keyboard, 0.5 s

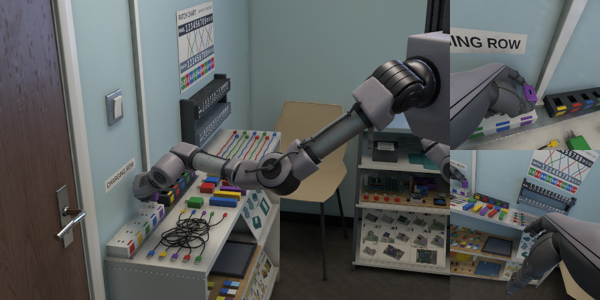R 442 632 1835, -38 91 -15, -83 -26 49, 96, tips 15 -12 123, 26 105 124, 5 106 125, -16 106 122, -40 102 103. L -237 687 1554, 18 73 66, 97 -2 -24, 8, tips 21 -38 125, 24 -89 126, 5 -34 76, -11 -33 67, -26 -32 61. Base. Camera 785, -1 34 94, 100 3 0

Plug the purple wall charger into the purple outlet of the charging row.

L> f7 s1 q2 x8
